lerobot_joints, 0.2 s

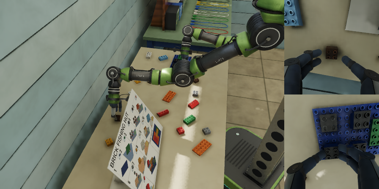R joints -21 33 65 38 -102 88, 592 46 773, 2 -3 -100, 50 -86 4, 26, tips 0 -21 144, 12 22 146, -12 22 146. L joints 38 45 45 -40 -92 -88, 539 667 786, 0 0 -100, -65 76 0, 46, tips 0 32 145, 12 -31 146, -12 -31 147. Torso joints 540. Base. Camera -234 1116 1724, 57 -47 -67, -66 -75 -4
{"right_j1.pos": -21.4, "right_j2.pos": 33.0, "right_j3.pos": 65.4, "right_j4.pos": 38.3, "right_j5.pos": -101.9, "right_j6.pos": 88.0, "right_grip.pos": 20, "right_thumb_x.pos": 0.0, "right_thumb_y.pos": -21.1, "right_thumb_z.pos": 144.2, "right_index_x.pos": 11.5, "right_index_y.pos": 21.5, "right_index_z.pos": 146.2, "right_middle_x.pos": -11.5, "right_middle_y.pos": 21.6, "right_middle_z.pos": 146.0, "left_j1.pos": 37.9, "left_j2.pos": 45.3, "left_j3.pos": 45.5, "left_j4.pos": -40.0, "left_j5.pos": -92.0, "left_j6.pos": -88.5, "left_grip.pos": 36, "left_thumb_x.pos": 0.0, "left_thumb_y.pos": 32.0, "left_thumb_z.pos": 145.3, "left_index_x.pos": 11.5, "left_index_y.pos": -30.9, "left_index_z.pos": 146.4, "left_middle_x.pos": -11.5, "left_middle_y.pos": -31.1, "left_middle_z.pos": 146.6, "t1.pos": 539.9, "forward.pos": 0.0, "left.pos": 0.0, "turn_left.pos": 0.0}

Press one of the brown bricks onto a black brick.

{"right_j1.pos": -21.2, "right_j2.pos": 33.4, "right_j3.pos": 64.6, "right_j4.pos": 38.2, "right_j5.pos": -101.7, "right_j6.pos": 87.7, "right_grip.pos": 8, "right_thumb_x.pos": 0.0, "right_thumb_y.pos": -1.1, "right_thumb_z.pos": 136.3, "right_index_x.pos": 11.5, "right_index_y.pos": 3.8, "right_index_z.pos": 140.2, "right_middle_x.pos": -11.5, "right_middle_y.pos": 3.8, "right_middle_z.pos": 140.0, "left_j1.pos": 37.8, "left_j2.pos": 45.4, "left_j3.pos": 45.4, "left_j4.pos": -40.0, "left_j5.pos": -92.0, "left_j6.pos": -88.5, "left_grip.pos": 36, "left_thumb_x.pos": 0.0, "left_thumb_y.pos": 31.4, "left_thumb_z.pos": 145.3, "left_index_x.pos": 11.5, "left_index_y.pos": -31.0, "left_index_z.pos": 146.3, "left_middle_x.pos": -11.5, "left_middle_y.pos": -31.2, "left_middle_z.pos": 146.5, "t1.pos": 539.7, "forward.pos": -0.1, "left.pos": 0.0, "turn_left.pos": 0.0}
